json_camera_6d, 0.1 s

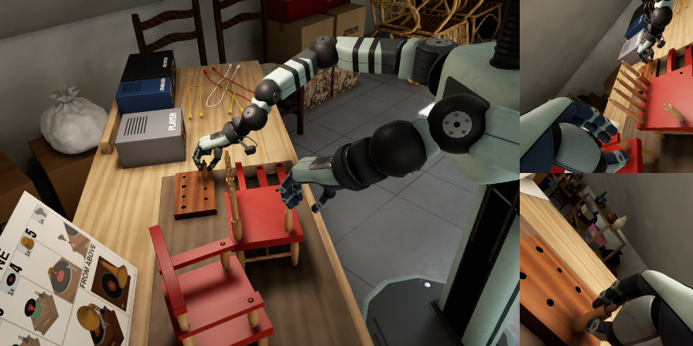R -155 -17 1123, -28 80 54, -96 -18 -23, 10, tips 13 28 105, 20 51 105, 5 51 105, -9 35 49. L 77 47 652, -12 73 68, 82 45 -34, 20, tips 13 -23 105, 18 -56 106, 4 -56 105, -10 -56 102. Base. Camera 714, -6 -80 -59
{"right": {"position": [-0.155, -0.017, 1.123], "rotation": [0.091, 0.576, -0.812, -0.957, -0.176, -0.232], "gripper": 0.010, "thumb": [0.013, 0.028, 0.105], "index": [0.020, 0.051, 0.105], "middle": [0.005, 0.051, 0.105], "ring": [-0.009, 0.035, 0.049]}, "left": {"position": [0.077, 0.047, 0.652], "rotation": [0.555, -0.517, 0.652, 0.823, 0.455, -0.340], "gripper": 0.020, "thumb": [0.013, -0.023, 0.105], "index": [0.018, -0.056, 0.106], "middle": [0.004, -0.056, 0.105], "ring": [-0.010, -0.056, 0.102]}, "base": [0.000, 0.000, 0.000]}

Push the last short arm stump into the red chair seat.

{"right": {"position": [-0.155, -0.030, 1.114], "rotation": [0.091, 0.576, -0.813, -0.957, -0.176, -0.232], "gripper": 0.000, "thumb": [0.014, 0.034, 0.103], "index": [0.020, 0.048, 0.104], "middle": [0.005, 0.048, 0.104], "ring": [-0.009, 0.036, 0.048]}, "left": {"position": [0.077, 0.047, 0.652], "rotation": [0.555, -0.517, 0.652, 0.823, 0.455, -0.340], "gripper": 0.020, "thumb": [0.013, -0.023, 0.105], "index": [0.018, -0.056, 0.106], "middle": [0.003, -0.056, 0.105], "ring": [-0.010, -0.057, 0.102]}, "base": [0.000, 0.000, 0.000]}
